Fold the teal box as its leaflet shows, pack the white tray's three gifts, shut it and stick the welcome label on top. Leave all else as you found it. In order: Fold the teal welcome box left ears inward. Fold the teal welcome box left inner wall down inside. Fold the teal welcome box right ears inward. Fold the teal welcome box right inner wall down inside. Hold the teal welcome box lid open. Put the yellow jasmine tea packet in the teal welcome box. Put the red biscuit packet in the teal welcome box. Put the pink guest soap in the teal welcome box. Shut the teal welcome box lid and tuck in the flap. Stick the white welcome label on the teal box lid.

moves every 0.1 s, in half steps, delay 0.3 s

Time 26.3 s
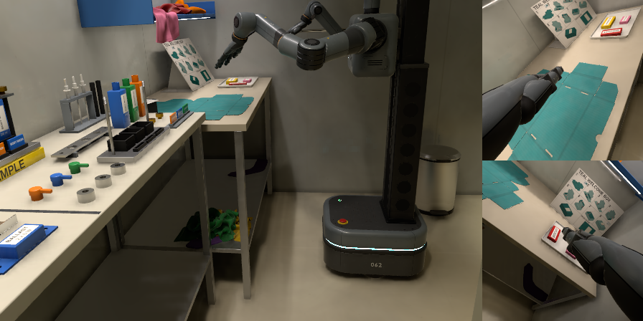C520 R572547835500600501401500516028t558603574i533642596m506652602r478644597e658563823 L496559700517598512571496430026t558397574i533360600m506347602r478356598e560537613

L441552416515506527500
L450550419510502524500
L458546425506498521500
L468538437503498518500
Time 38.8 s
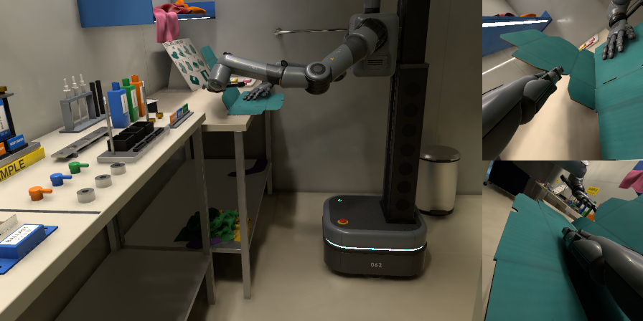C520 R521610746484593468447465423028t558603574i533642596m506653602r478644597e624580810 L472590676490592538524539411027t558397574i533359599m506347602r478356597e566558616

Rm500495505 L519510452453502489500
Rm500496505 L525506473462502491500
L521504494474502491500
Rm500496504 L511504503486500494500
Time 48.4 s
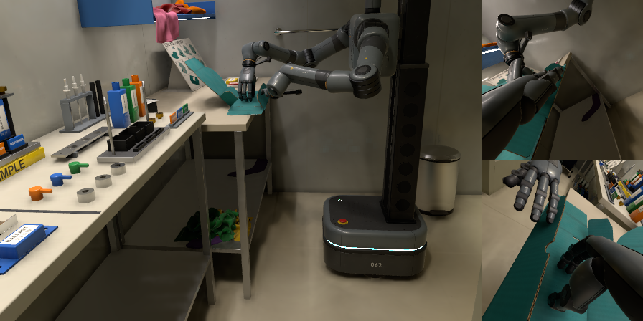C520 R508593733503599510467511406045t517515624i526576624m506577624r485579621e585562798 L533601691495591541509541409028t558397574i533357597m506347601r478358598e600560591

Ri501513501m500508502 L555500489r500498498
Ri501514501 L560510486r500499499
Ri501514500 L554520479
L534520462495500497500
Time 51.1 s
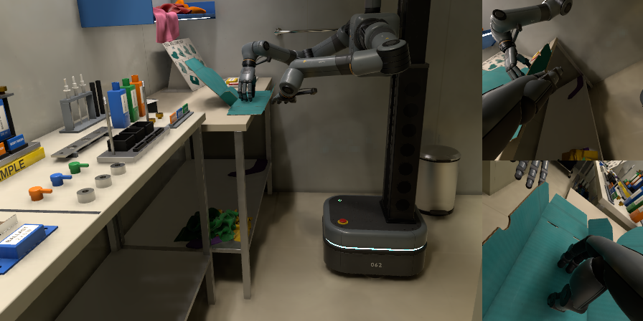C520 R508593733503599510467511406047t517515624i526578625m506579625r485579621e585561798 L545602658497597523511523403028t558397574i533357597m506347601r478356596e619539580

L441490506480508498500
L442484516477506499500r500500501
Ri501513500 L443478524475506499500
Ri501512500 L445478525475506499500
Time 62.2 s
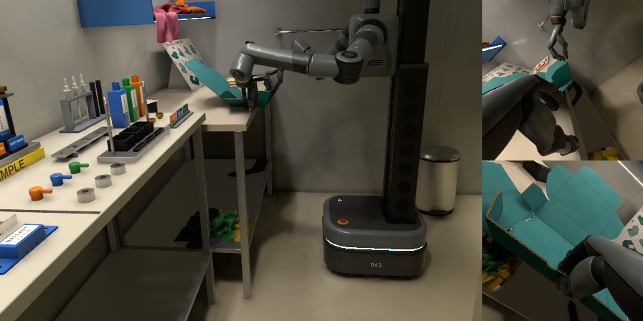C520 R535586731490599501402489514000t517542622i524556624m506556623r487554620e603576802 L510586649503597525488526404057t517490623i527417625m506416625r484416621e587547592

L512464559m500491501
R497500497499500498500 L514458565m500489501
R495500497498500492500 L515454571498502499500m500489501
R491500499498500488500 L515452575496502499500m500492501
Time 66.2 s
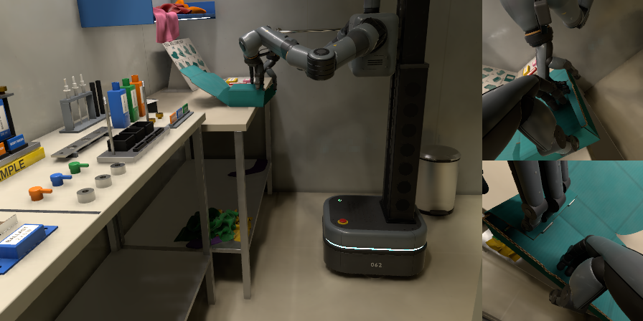C520 R530585731527596495405527518042t517517623i526575625m506575624r485574621e591570796 L519574699501600509486509401058t517490623i527414624m506416625r484416621e568545606

hold
R500498500e495494504 Li500502500
R500494500e492486509 Li500503500
R498478501e485472513 Li500503501
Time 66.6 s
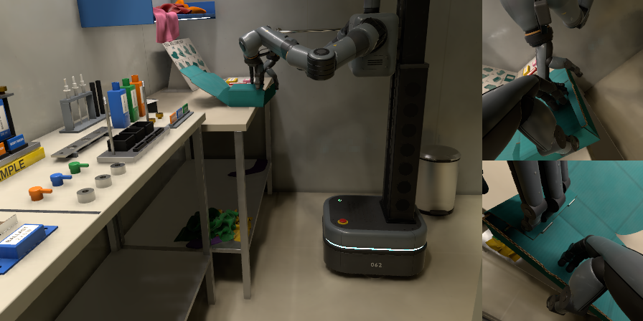C520 R530585731527596495405527518052t517512623i527581625m506581625r484581621e591570796 L519574699501600509486509401058t517490623i527415625m506416625r484416621e568545606

R496460499e476454518
R490434503501498504500e468430526
R483412507502496512500e468406537 Li500502500
R472394511503494522500e474386546 Li500503500
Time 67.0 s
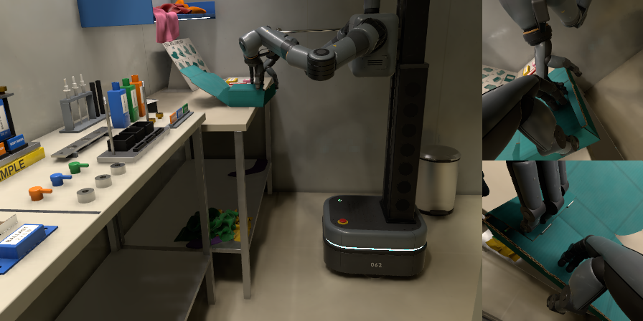C520 R529583732527596495405527518052t517513624i527581625m506581625r484581621e590567798 L519574699501600509486509401057t517490623i527416625m506416625r484416621e568545606

R460386514503492530500e483400534 Li500503499
R443400518503492530500e490436516
R423424522502494527500e490460503
R398460527502496520500e487472493
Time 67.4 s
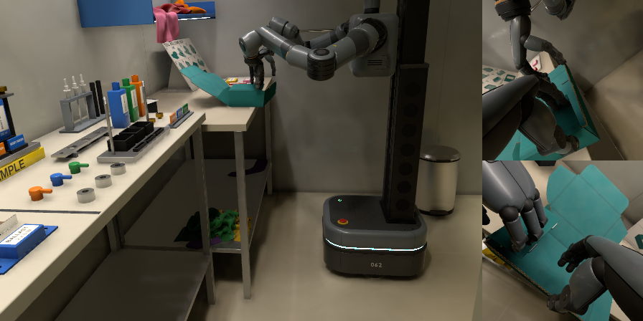C520 R525565733518598497403518516052t517513624i527581625m506581625r484581621e583548805 L519574699501600509486509401057t517490623i527416625m506416625r484416621e568545606

R377486529501496516500
R369498530500496515500e478502469 Li500499500
R369502530500496515500
R367504530501498516500
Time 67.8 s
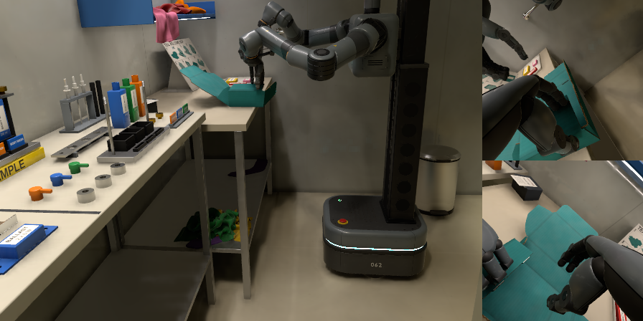C520 R508548738499600499401499511052t517513624i527581625m506581625r484581621e580537806 L519574699501600509486509401056t517490623i527418624m506416625r484416621e568545606

R367506530501498516500
R367508530501498516500
R368508528500496515500 Li500498500m500501499
R384518523502498512500
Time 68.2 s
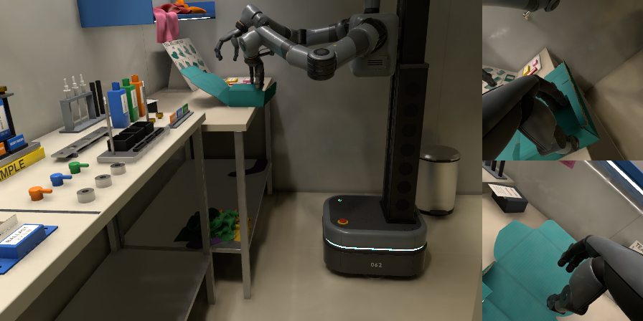C520 R480547744489599500401489508052t517513624i527581625m506581625r484581621e575535798 L519574699501600509486509401057t517490623i527418624m506416625r484416621e568545606

R401530520502498512500 Li500498501
R424550517
R447570512 Lm500499501
R476576505501502504500
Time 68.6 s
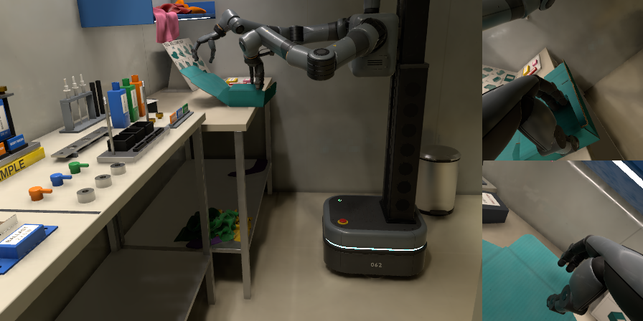C520 R452548751480598501402480505052t517513624i527581625m506581625r484581621e567530783 L519574699501600509486509401056t517490623i527417624m506417624r484416621e568545606

R504570499
R529550493e514548565
R547526490
R555492487i500495500m500499500 Li500500499
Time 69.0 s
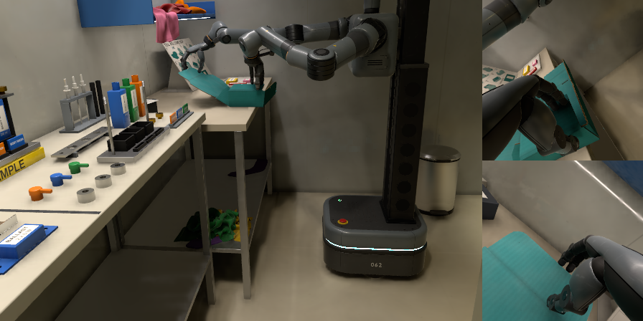C520 R440559754476597501403476504053t517513624i527583625m506581625r484581621e564530767 L519574699501600509486509401057t517490623i527416625m506416625r484416621e568545606

R550460487
R548444485i500495500
R548444485
R551446489i500496499
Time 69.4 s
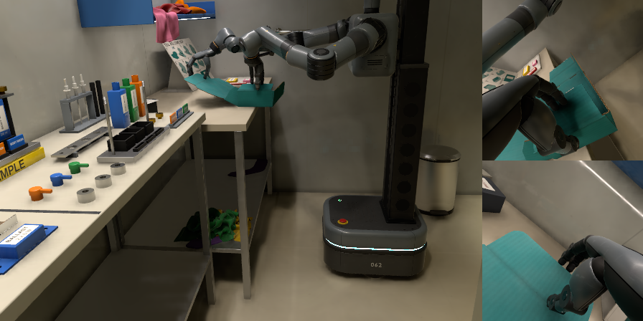C520 R448564752475597502403475505053t517513624i527583625m506581625r484581621e568538782 L519574699501600509485509401057t517490623i527416625m506416625r484416621e568545606

R555446487
R558452484i500496499e515486535
R560456484e514486533
R564460482
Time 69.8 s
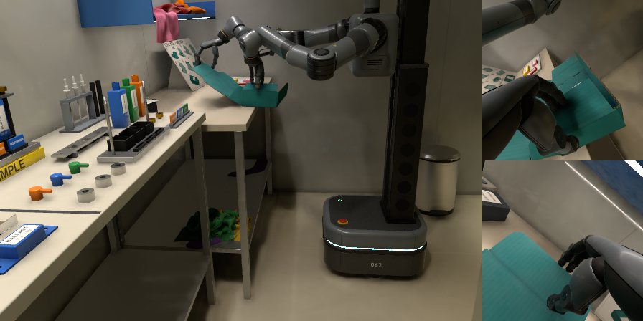C520 R459552749475597501403475505052t517513624i527581625m506581625r484581621e571537791 L519574699501600509485509401057t517490623i527416624m506416625r484416621e568545606

R566464484 Li500501500
R568468483501498498500
R569474481i500496501
R571480480 Li500500501
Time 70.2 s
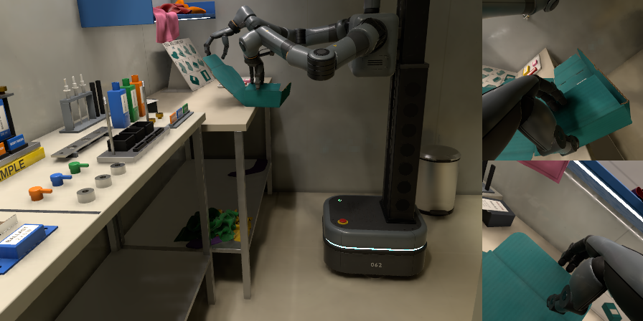C520 R472542746475597501403475505052t517513624i527581624m506581625r484581621e574535798 L519574699501600509485509401057t517490623i527416624m506417624r484416621e568545606

R571484480
R570488483
R564490484i500499500e512488519
R548494487i500502500e509482516
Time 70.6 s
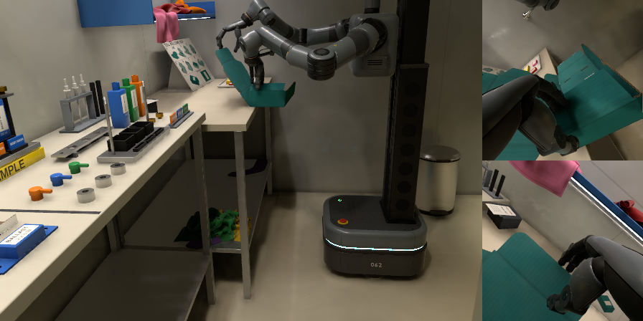C520 R487535742475597501403475505052t517513624i527582625m506581625r484581621e577535802 L519574699501600509485509401057t517490623i527417624m506416625r484416621e568545606

R531496492i500503500e504492507
R513498496e504500505
hold
hold
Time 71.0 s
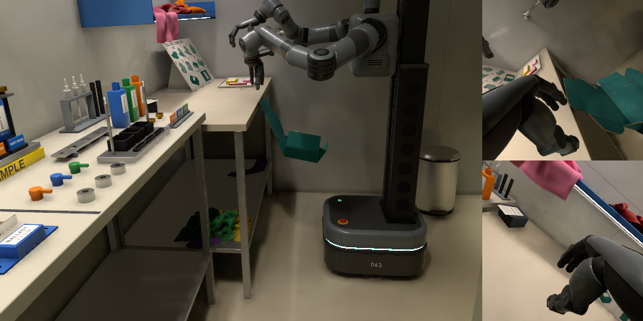C520 R501534738476597501403476505050t517513624i526578625m506581625r484581621e580534807 L519575699501600509486509401057t517490623i527417625m506416625r484416621e568545606

R500498500
hold
hold
hold
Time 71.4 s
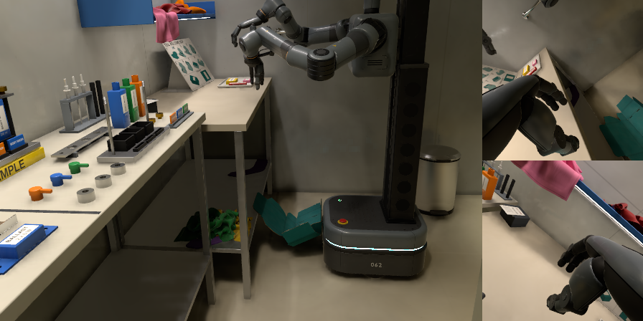C520 R502534737476597501403476505051t517513624i527580625m506581625r484581621e580534807 L519575699501600508486509401057t517490623i527417625m506416625r484416621e568545606

E500514
E500540
E500568
E500583
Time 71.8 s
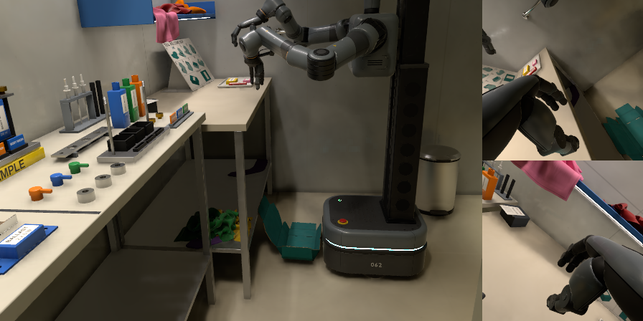C520 R502533737476597501403476505051t517513624i527580625m506581625r484581621e580534807 L519575699501600508486509401057t517490623i527417625m506416625r484416621e568545606

E500575
E500549
hold
hold
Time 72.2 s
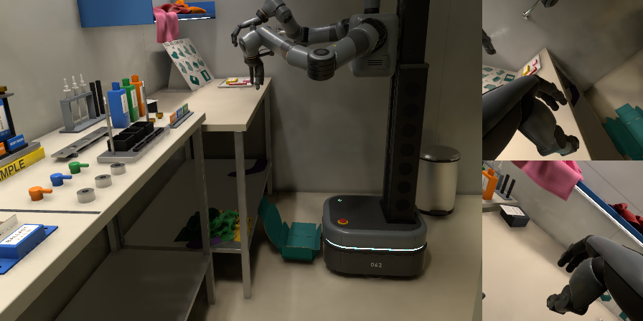C520 R502533737476597501403476505051t517513624i527580625m506581625r484581621e580534807 L519575699501600508486509401057t517490623i527417625m506416625r484416621e568545606

hold
hold
hold
hold
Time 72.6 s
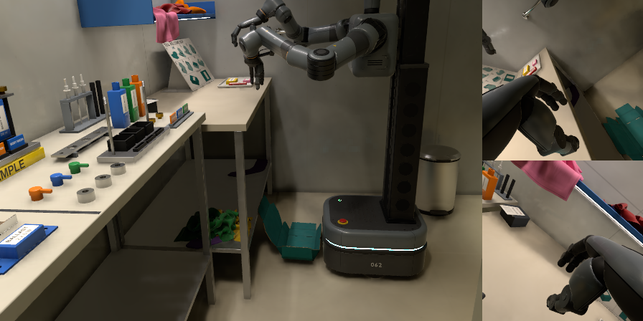C520 R502534737476597501403476505051t517513624i527580625m506581625r484581621e580534807 L519575699501600508486509401057t517490623i527417625m506416625r484416621e568545606

E500497
E504481
E511457
E515439
E515441
E510461
hold
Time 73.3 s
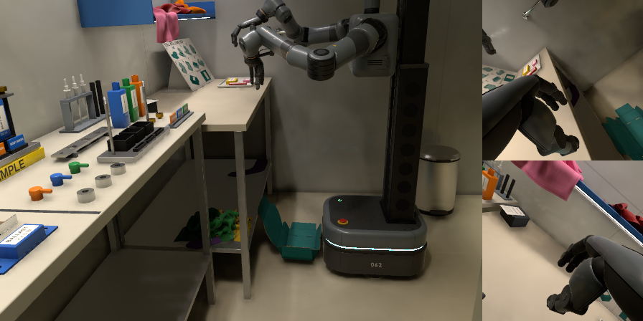C520 R502534737476597501403476505051t517513624i527580625m506581625r484581621e580534807 L519575699501600508486509401057t517490623i527417625m506416625r484416621e568545606

hold
hold
hold
hold
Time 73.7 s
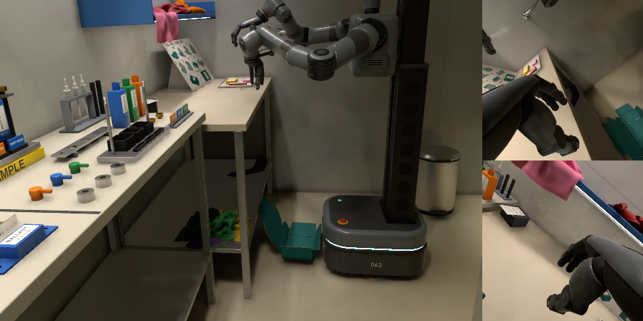C520 R502534737476597501403476505051t517513624i527580625m506581625r484581621e580534807 L519575699501600508486509401057t517490623i527417625m506416625r484416621e568545606

hold
B499500500
B492500500
B481500500
B468500500
B457500500
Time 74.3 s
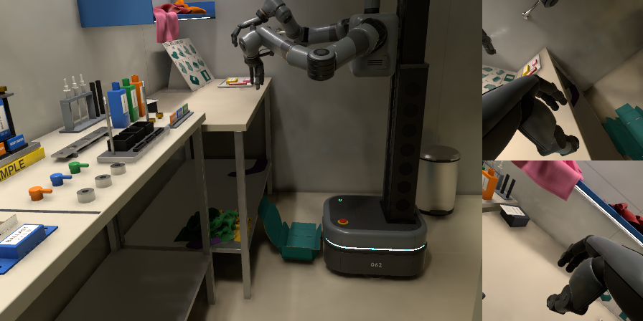C520 R503534737476597501403476505051t517513624i527580625m506581625r484581621e580534807 L519575699501600508486509401057t517490623i527417625m506416625r484416621e568545606

B448500500
B442500500
B437500500
B436500500
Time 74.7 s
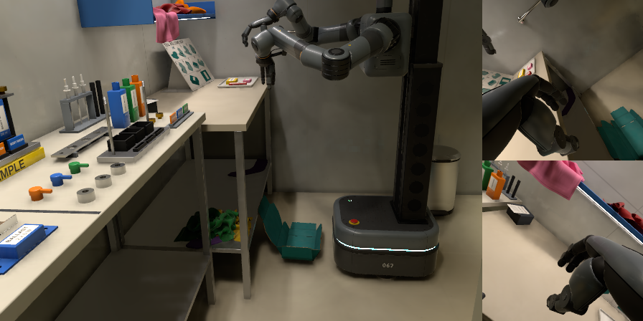C520 R518534735476597501403476505051t517513624i527580625m506581625r484581621e593534805 L534575697502600508485509401057t517490623i527417625m506416625r484416621e580545604

B436500500
B439500500
B443500500
B451500500
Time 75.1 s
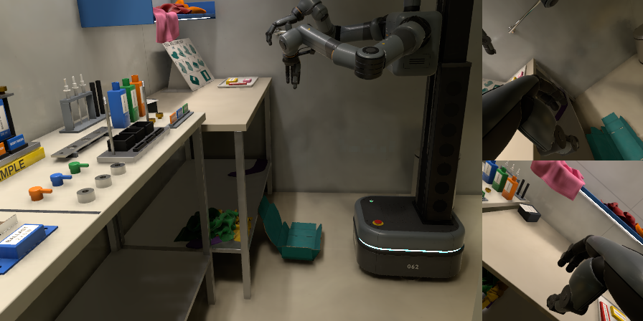C520 R545533731476597501403476505051t517513624i527580625m506581625r484581621e619534801 L561574692501600508485509401057t517490623i527417625m506416625r484416621e607545600

B460500500
B471500500
B482500500
hold
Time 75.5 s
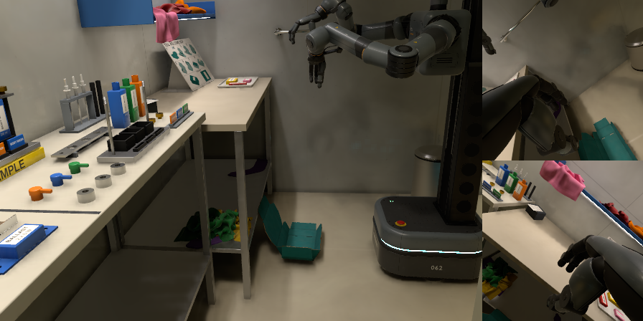C520 R569533727476597501403476505051t517513624i527580625m506581625r484581621e644534797 L585574688501600509485509401057t517490623i527417625m506416625r484416621e631545596

hold
hold
hold
R504498499
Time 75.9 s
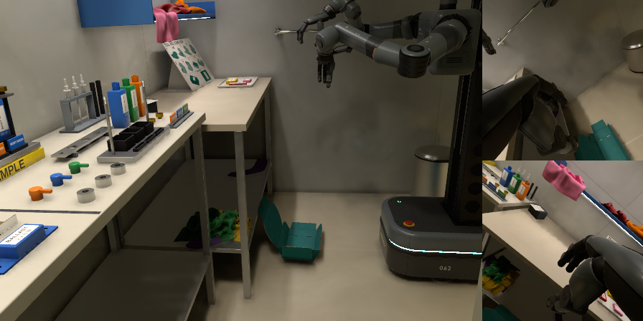C520 R575533726476597501403476505051t517513624i527580625m506581625r484581621e652534795 L591574687501600509486509401057t517490623i527417625m506416625r484416621e640545594

hold
hold
hold
hold
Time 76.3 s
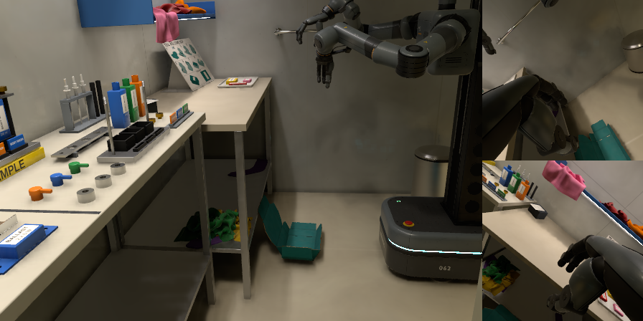C520 R574533726476597501403476505051t517513624i527580625m506581625r484581621e652534795 L590574687501600508485509401057t517490623i527417625m506416625r484416621e639545594

hold
hold
R500506500e500506500 L500506500e500506500
R500516500e500516500 L500516500e500516500
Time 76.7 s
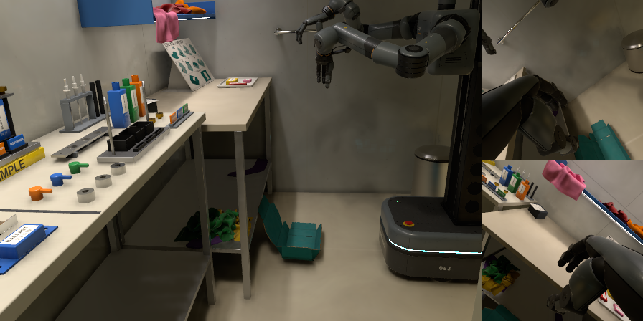C520 R574534726476597501403476505051t517513624i527580625m506581625r484581621e652534795 L590575687501600508485509401057t517490623i527417625m506416625r484416621e639545594

R500524500e500524500 L500524500e500526500
R500530500e500532500 L500532500e500532500
R500540500e500540500 L500540500e500538500
R500548500e502546501 L500548500e502544500
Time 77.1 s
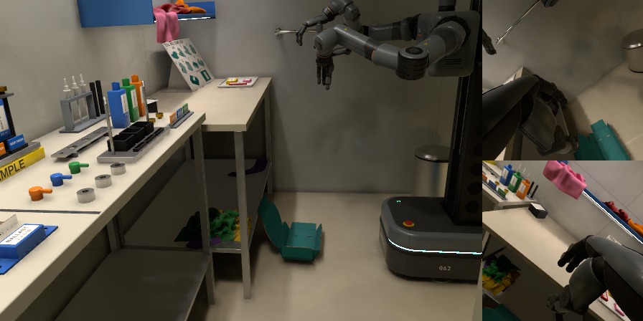C520 R574536726476597501403476505051t517513624i527580625m506581625r484581621e652535795 L590577687501600508485509401057t517490623i527417625m506416625r484416621e639547594

R500548500e502544501 L500548500e502544500
R500542500e500540500 L500542500e500540500
R500542500e500542500 L502542500e500542500
R500542500e500542500 L500542500e500542500
